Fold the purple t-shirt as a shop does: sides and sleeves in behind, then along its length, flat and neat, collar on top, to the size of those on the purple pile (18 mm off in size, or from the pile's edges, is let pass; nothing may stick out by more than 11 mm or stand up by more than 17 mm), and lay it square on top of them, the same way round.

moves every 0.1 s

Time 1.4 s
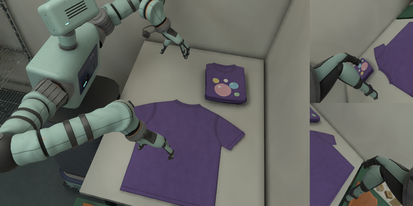C551 R502685351500600500597500475081t513490603i518589604m503590605e411640326 L521678456500600500403500525080t513510603i518411604m503410605e504647536

R499498501 L499499501
B498496500
B492487500
B485476500
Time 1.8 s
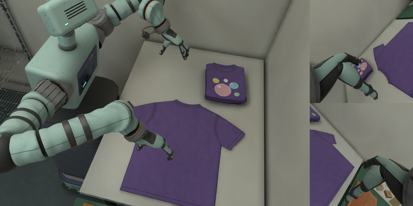C551 R500685349499600500597501475081t513490603i518589604m503590605e409640324 L519679454499600499403499525080t513510603i518411604m503410605e502647534

B478465500
B473456499
B470450499
B469449499
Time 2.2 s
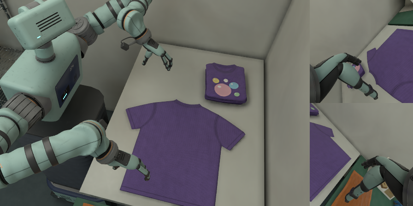C551 R481685331500600500597500475081t513490603i518589604m503590605e393640309 L500678436500600500403500525080t513510603i518411604m503410605e487647518

B470452500
B474458500
B479465500
B486476499
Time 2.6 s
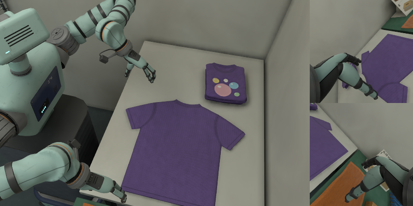C551 R467685317500600500597500475081t513490603i518589604m503590605e378640294 L486678422500600500403500525080t513510603i518411604m503410605e471647504

B493488499
hold
hold
hold
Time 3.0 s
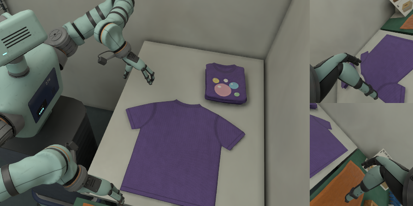C551 R467685316500600500597500475081t513490603i518589604m503590605e376639291 L486678422499600500403500525080t513510603i518411604m503410605e469648501

hold
hold
hold
hold
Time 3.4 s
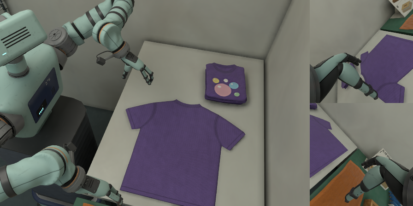C551 R466685316500600500597500475081t513490603i518589604m503590605e375640291 L485678421500600500403500525080t513510603i518411604m503410605e469647501

hold
hold
hold
R498498502501500500500
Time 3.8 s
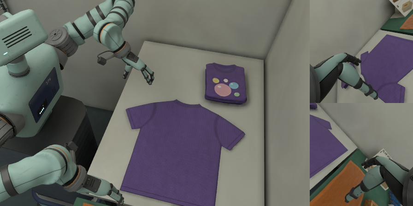C551 R466685316500600500597500475081t513490603i518589604m503590605e375640291 L485678421500600500403500525080t513510603i518411604m503410605e469647501

R499499505504501499500
R501500511508503499500
R502501518514504499500
R504500525520506499500
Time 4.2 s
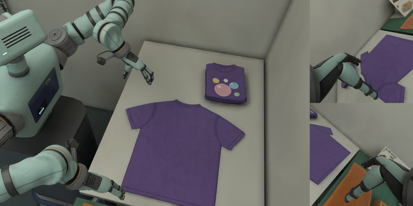C551 R467686322501599517595504470081t513490603i518589604m503590605e375640291 L485678421500600500403500525080t513510603i518411604m503410605e469647501

R504499531526508500500
R505496536532511501500
R506492539537514502500
R508486541543517503500
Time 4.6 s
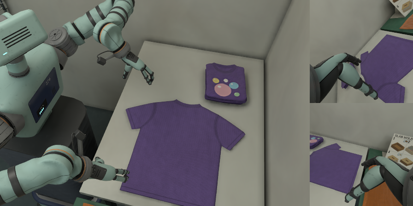C551 R470683339506579561588524460081t513490603i518589604m503590605e378641291 L485678421500600500403500525080t513510603i518411604m503410605e469647501

R510480541548520506500
R513474538553523510500
R516469532557525514500
R520466523561528518500
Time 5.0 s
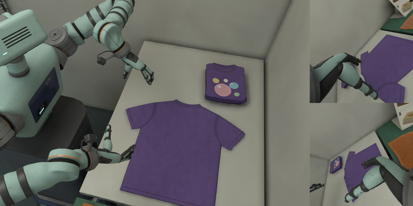C551 R477670356528515595565569470081t513490603i518589604m503590605e381643290 L485678421500600500403500525080t513510603i518411604m503410605e469647501

R524467510565530522500
R526471497568531527500
R528480485570532530500
R528491475572533533500
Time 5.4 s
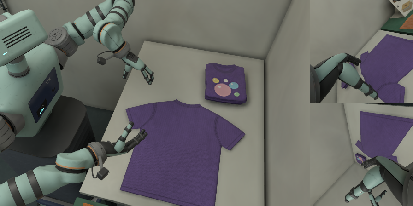C551 R489658353569459559532591526081t513490603i518589604m503590605e386646289 L485678421500600500403500525080t513510603i518411604m503410605e469647501

R525502473572532534500
R519511478568530532500e515510499
R513519484565528530500e516506501
R507524489563528529500e517508501
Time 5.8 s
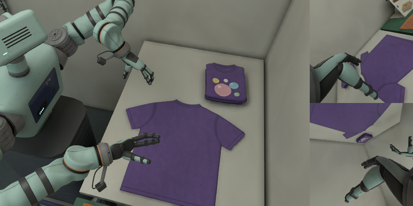C551 R500663340597482481525539589081t513490603i518589604m503590605e391651288 L485678421500600500403500525080t513510603i518411604m503410605e469647501

R501532492560529528500e517509501
R495536495557530527500
R489538498553530525500
R484537502548530524500
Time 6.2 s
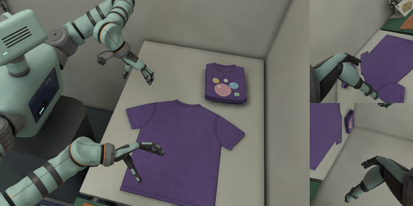C551 R497684337569558456566475571081t513490603i518589604m503590605e397654289 L485678421500600500403500525080t513510603i518411604m503410605e469647501

R481535505543530522500e513511501
R479532506537530521500e513513501
R478529507532529519500e512512501
R478524507526527517500e510509501
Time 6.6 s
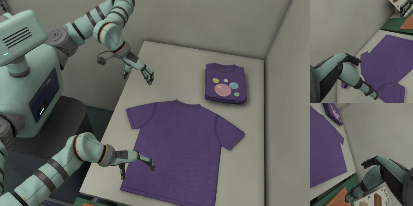C551 R487699340529593476595475519081t513490603i518589604m503590605e402659289 L485678421500600500403500525080t513510603i518411604m503410605e469647501

R478520507521524515500e509507502
R479516507517521513500e507506501
R482512506513518511500e507508501
R486510505510515509500e506508500
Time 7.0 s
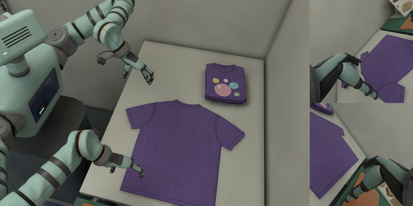C551 R478707343506600494599493485081t513490603i518589604m503590605e405662290 L485678421500600500403500525080t513510603i518411604m503410605e469647501

R489506504507511507500e505505501
R492504503504507505500
R495501502502504502500
R497500501501502501500
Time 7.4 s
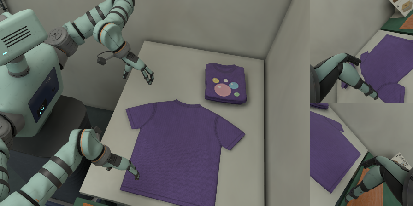C551 R475709344500600500597500475081t513490603i518589604m503590605e406663290 L485678421500600500403500525080t513510603i518411604m503410605e469647501

hold
hold
hold
hold
R498497501
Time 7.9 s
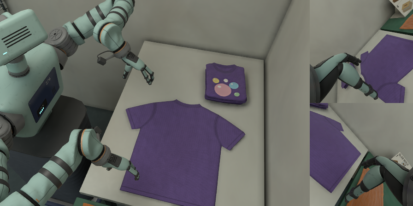C551 R475709344500600500597500475081t513490603i518589604m503590605e406663290 L485678421500600500403500525080t513510603i518411604m503410605e469647501

R498496501
hold
hold
hold
R499502501t500503501i500498501m500499500 L498505502t500498501i500502501m500501500
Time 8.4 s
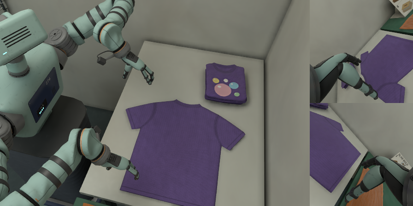C551 R475708344500600500597500475081t513490603i518589604m503590605e406663290 L485678421500600500403500525080t513510603i518411604m503410605e469647501

R499506501t500508502i500495501m500497500 L497512503t500492502i500505501m500503500
R499509502t500501500i500499500m500499500 L496517503t500499500i500501500m500501500
R499511502t500510502i500494501m500495500 L496520504t500489503i500507502m500506501
R499513502t500501500i500498500m500498500 L496524504t500499500i500502500m500502500
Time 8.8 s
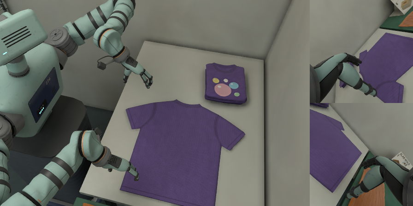C551 R475713344500600500597500475079t513495605i518585605m503587605e407665290 L484685422500600500403500525079t513505605i518415605m503413605e469650502

R499514502t500503501i500497501m500499500 L495527504t500497501i500503501m500501500
R499516502t500511501i500492501m500497500 L495530505t500490501i500506501m500502500
R500517502t500502499i500496500m500495500 L495531506t500499499i500502499m500504499
R500518502m500495500 L494533506m500504500e504523504
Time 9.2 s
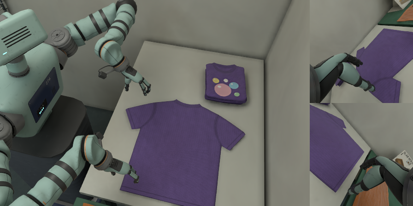C551 R475720345500600500597500475064t513503606i518577606m503583605e408669290 L483699424500600500403500525065t513497606i518421607m503417605e470657504

R499519503t500497499i500500499m500495500 L494535505t500502498i500502499m500506500e505527502
R499519503t500502499i500497499m500495500 L494536505t500499499i500504499m500505500
R500519502500500499500t500504500i500496500m500493500 L494537506t500496500i500505500m500507500
R500520502t500504500i500495500 L494536506t500495500i500505500
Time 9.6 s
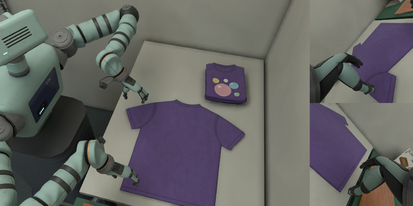C551 R475729346500600500597500475060t513503604i518575605m504576605e410675290 L480715426500600500403500525062t513498604i518425605m504423605e472668506

R499519502t500505500i500494500m500495500 L494535506t500494500i500506500m500505500
R499518502m500495500 L494534506m500505500
R499517503t500506500i500495500m500495500 L494533505t500495500i500505500m500505500
R500516502i500495500m500495500 L494530504t500495500i500505500m500505500
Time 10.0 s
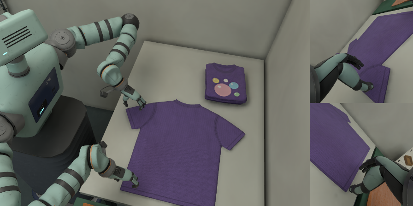C551 R475738347500600500597500475049t513508605i518569605m504570605e411681291 L478731428500600500403500525050t513493604i518431605m504430605e472679507

R500515502t500504500i500495500m500495500 L495528504t500495500i500505500m500505500
R499513502t500504500i500495500m500495500 L496525504t500495500i500505500m500505500
R499511501t500504500i500495500m500495500 L496521504t500496500i500505500m500505500
R499509501t500504500i500496500m500495500 L496518503t500496500i500504500m500505500
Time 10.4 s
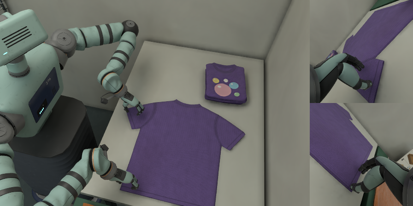C551 R475745347500600500597500475038t513513605i518563605m504564605e412685292 L477743430500600500403500525038t513487604i518437605m504436605e470688509

R499508501t500504500 L497514503t500496500
Rt500504500 L498507502t500499500m500501500
R499500501t500507499i500495499m500498499 Lt500491499i500506499m500503499
Rt500502500i501500500m499500500 Lt500499500i500500501m500501500
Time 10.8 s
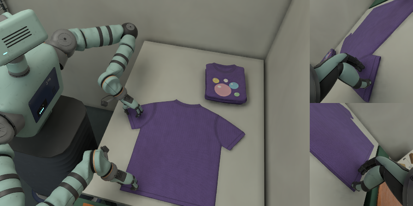C551 R475747347500600500597500475031t513517605i518561605m504561605e412687292 L476747431500600500403500525032t513484604i518439605m504439605e469692509

Ri500501500m499500500 Lt500495500i500503500m500502500
Rm500501500 Lt500502500i500497500m500499500
Lm500499500
L499498500
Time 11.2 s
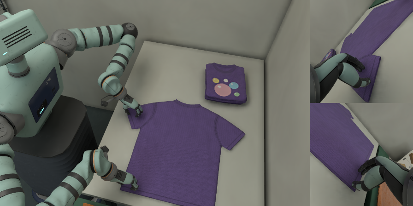C551 R475747347500600500597500475030t513518605i518560605m503561605e412687292 L476747431500600500403500525027t513481604i518441605m504440605e469691509

L499497500
hold
hold
hold
R499500500 L498501500
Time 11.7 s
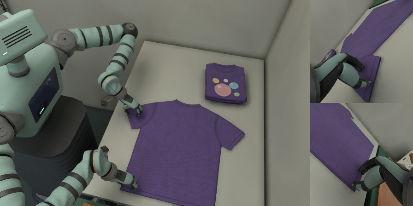C551 R475747347500600500597500475030t513518605i518561605m503561605e412687292 L476747431500600500403500525030t513482604i518439605m504439605e469691509

R499504500 L498505500
R499506500 L499506501
L499503501
R499499501 L499501500
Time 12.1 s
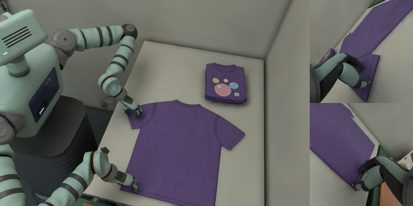C551 R475749347500600500597500475030t513518605i518561605m503561605e412688292 L476749431500600500403500525030t513482604i518439605m504439605e469693509

L499501500
L499501500
R499500500 L499501500
hold
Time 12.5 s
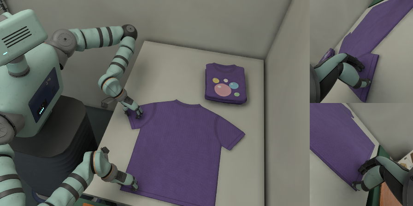C551 R475749347500600500597500475030t513518605i518561605m503561605e412688292 L476750431500600500403500525030t513482604i518439605m504439605e469694509

L499500500
R500499500 L499501500
R500500501 L499501500
R499500501 L499501500
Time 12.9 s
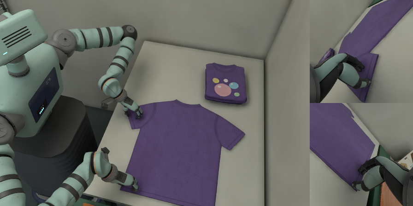C551 R475750347500600500597500475030t513518605i518561605m503561605e412689292 L476751431500600500403500525030t513482604i518439605m504439605e469694509

hold
R499499500
Lt500499500
Lt500495500i500502500m500501500
Lt501491499i500505500m500502500
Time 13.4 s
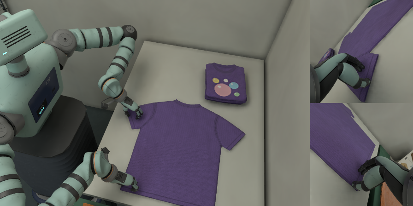C551 R475750347500600500597500475030t513518605i518561605m503561605e412689292 L476751431500600500403500525028t513480604i517440605m504440605e469694509

Lt501490498i500506499m500503499
Lt501494499m500503500
L499500501t500499500i500502500
Lt500502501i500500501
hold
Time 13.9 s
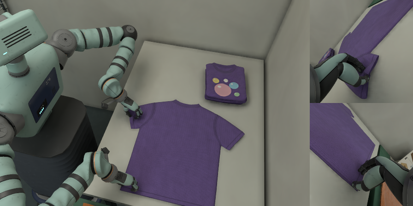C551 R475750347500600500597500475030t513518605i518561605m503561605e412689292 L476751431500600500403500525018t513474603i518444605m504443605e469694509

Lt499502501
Lm500501500
R500500500 Lt500502501
L499501501
hold
R499499501
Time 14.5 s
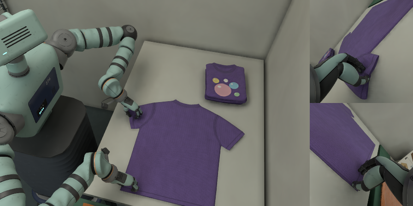C551 R475751347500600500597500475030t513518605i518560605m503561605e412689292 L476751431500600500403500525018t513475604i518444605m504444605e469694509

R499500501t500502500i500498500m500498500
Rt500505499m500499500 L500501500t500503500i500499500
R500500500t501514497i500492499m500496500
R501500500t502523493i500487496m500493498 L501501500m500499500
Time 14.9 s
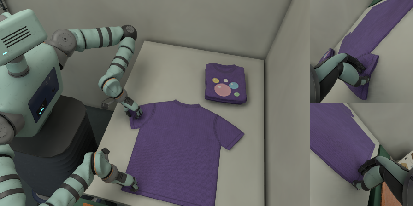C551 R476751347500600500597500475022t513523604i518558605m503559605e412689292 L476751431500600500403500525019t513476604i518444605m504444605e469694509

R501500500t502525491i499484495m500491498 L501500500t500501501i500501501m500501501
R501499500i499487496m500492498 L501500500t500495499i500503499m500501500
R501499500t501512495 L501501500t501485496i500508497m500504499
R501500500t502513494i500489496m500494498 L501501500t502476491i500514495m500507497
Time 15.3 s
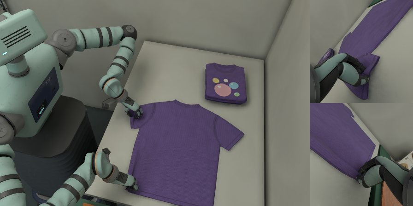C551 R476751347500600500597500475001t514537601i517549603m503552603e412689293 L477751430500600500403500525012t513472603i517448604m504446604e469694509

R501500500t502514494i500488496 L501500500t502478491i499514495m500507497
R501500500m500494499 L501500500m500506498
R501500499t501515493i500487496 L501500500t502485493i499511496
R501500499t502517492i500486495m501494498 L501500500t502484492i500513495m500505499
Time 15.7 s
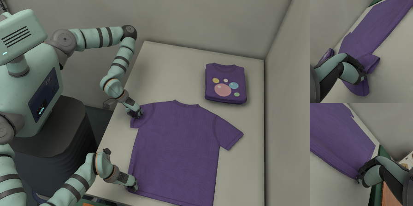C551 R477751347500600500597500475000t514536601i517549604m503550604e412689293 L478751430500600500403500525000t513464601i517452603m504451603e469694509

R502501499m501494498 L502500499
R502501500t502519491i500486494m501493498 Lt503483492i500514495m500505499
R501501500 L501501500t502482492
R501501499i499485493 L502501500i500514494m500505498
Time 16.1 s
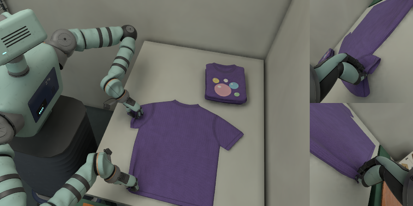C551 R478751347501600500597499475000t516536602i519548604m504549604e413689293 L478751430500600500403500525000t513464602i517453604m503453603e469694509

R501501500t501520490m500493497 Lt502481491i499515494m500506498
R501501500 Lt502480491
L500501500t502480490
Li503516493m501505498
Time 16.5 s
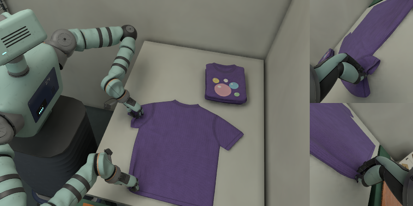C551 R478751347501600500597499475000t516537602i520548604m504546603e413689293 L479751430500600500403500525000t512464602i514453604m503454604e469694509

Lt504479489
Lm501506497
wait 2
R500499500 L500497500
R500496500 L501492500
R500494500 L502488499
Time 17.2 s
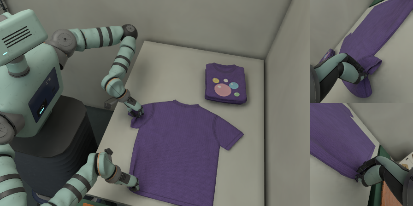C551 R479750347500600500597500475000t516537602i520548604m504546603e413689293 L479749430500600500403500525000t512464602i514453604m504454603e469693509

R499492500i497484493 L503484499
R499490500t500520490 L504482498
R500490500m500495498 L506481498500499500500
R501490500500500501500i492487494 L509480498
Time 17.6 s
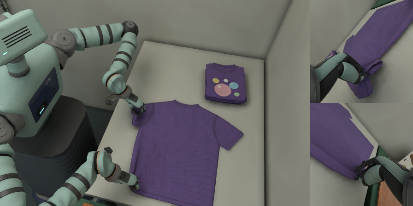C551 R479747346500600500597500475000t515539601i525546604m504546603e413687293 L482742429500600500403500524000t512464602i514453604m504454603e470688508

R502490499501500502500i492488495 L511479497501500501500
R504490499501500502500i493486494 L514478495501500502500
R506490498500500502500i496484493m500494498 L517478494500500502500
R507491498500500502500t503518491 L519479494500500502500
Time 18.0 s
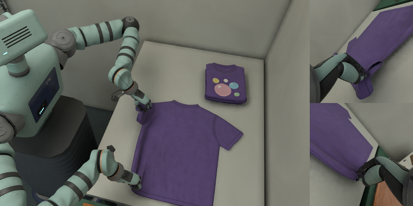C551 R481743345497600501597503475000t513540601i520547605m503546604e414684293 L489733427497600501403497525000t512464602i514453604m504454603e472682507

R508492498501500503500 L521481494501500503500
R508493497501500504500t503519490 L522485494501500504500
R508494497501500505500m501493497 L522488494501500505500
R508495497502500506500 L521490494502500506500
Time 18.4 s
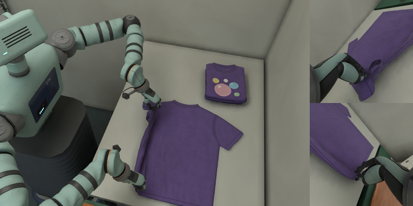C551 R485741344490599502596511475000t514540602i523546605m503546604e416682294 L499727424489599503404489524000t512464602i514453604m504454603e473678504

R509495497502500506500t502519490 L521491494502500505500
R508496498501500505500 L520493495501500505500
R506497499501500504500i494484493 L518495495501500504500
R506497499501500504500m501492496 L515496496501500503500
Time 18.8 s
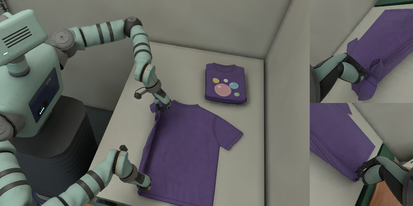C551 R488740343482598505595519475000t512540602i518547605m503546604e419681296 L508725422482598505405481524000t512464602i514453604m504454603e476677499

R505497498501500503500t503519489i496483492 L511497497500500503500
Ri500481491 L506498499
hold
R499498501500500500500t504520489
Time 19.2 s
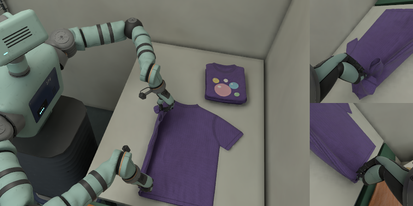C551 R489740343480598505595521476000t513540602i519548606m503546605e420681297 L510725421479598505405479524000t512464602i514453604m504454603e476677497

hold
R499499500
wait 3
R499499500
hold
hold
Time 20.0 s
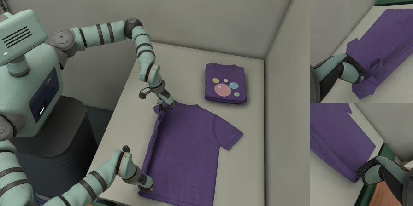C551 R490740343480598505595521476000t513540602i519548606m503546605e420681297 L510725421480598505405479524000t512464602i514453604m504454603e476677497

R501499500500500502500 L504499499501500502500
R503499499501500504500 L509500497502500504500
R504499499501500505500 L513502496502500505500
R505500498501500506500 L516504496501500506500
